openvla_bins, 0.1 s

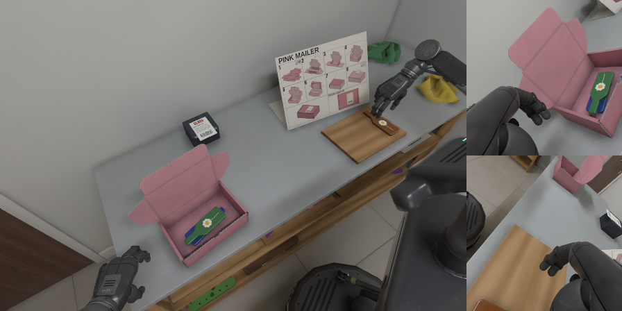R 575 -169 958, 7 62 78, -89 39 -23, 66, tips 15 6 124, 24 88 125, 6 87 125, -10 40 66, -21 39 60. L -214 278 592, 6 39 92, 6 92 -40, 50, tips 15 -15 124, 23 -79 125, 7 -79 125, -10 -40 66, -21 -39 59. Base. Camera 1561, -8 -62 -78

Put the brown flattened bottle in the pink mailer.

135 125 131 128 125 125 177 128 128 128 128 128 128 128 128 128 128 128 128 128 128 128 128 128 128 128 128 128 131 128 128 128 128 128 128 128 128 128 128 128 128 128 128 128 128 128 128
